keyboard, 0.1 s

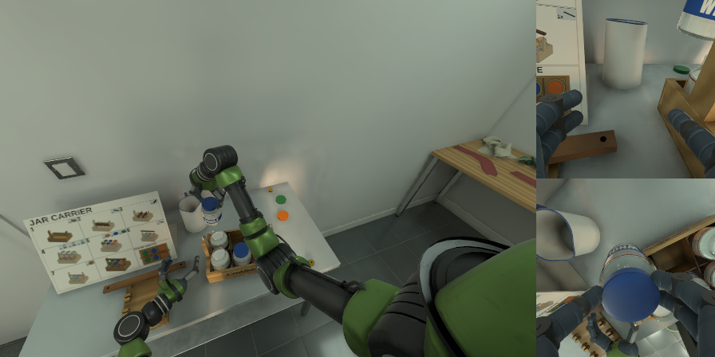R -219 542 495, -6 99 10, 98 8 -19, 47, tips 0 -29 144, 12 33 146, -12 37 147. L -325 727 358, -8 21 98, 100 0 8, 86, tips 0 52 146, 12 -51 147, -12 -51 147. Base. Head -20 41. Camera 808, 0 66 75, 100 0 0

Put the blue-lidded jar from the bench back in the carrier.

R> d21 f3 s9 k2 e1 l1 x15
